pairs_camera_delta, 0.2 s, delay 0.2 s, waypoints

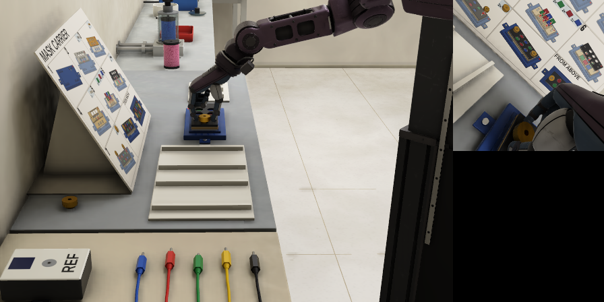R -49 -77 1423, -1 92 38, -100 0 -3, 15, tips 15 20 105, 12 59 106, 5 37 61, -8 35 55, -18 33 50. Base. Camera 522, 1 -92 -38

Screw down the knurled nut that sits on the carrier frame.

position x=+0 y=+0 z=+0 rotation rx=-0.7 ry=+0.2 rz=+0.5 grip=-5 thumb thumb_x=-18 thumb_y=+5 thumb_z=+0 index index_x=+16 index_y=-5 index_z=+0 middle middle_x=+0 middle_y=+0 middle_z=+0 ring ring_x=+0 ring_y=+0 ring_z=+0 little little_x=+0 little_y=+0 little_z=+0 | base forward=+1 left=+0 turn_left=+0.0
